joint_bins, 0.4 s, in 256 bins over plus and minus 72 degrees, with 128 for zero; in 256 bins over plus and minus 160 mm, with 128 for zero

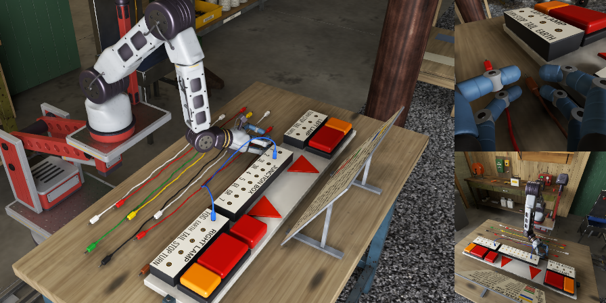R joints 0 41 131 118 68 -82, 822 209 880, 47 82 -31, 87 -50 0, 19, tips 18 -18 131, 18 18 131, -18 20 146, -18 -20 147. Torso joints 353. Base. Camera 1449 -960 1807, -45 67 -60, 83 56 1

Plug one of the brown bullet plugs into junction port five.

128 124 129 127 126 132 39 128 128 128 128 128 128 128 127 129 128 128 128 128 128 128 128
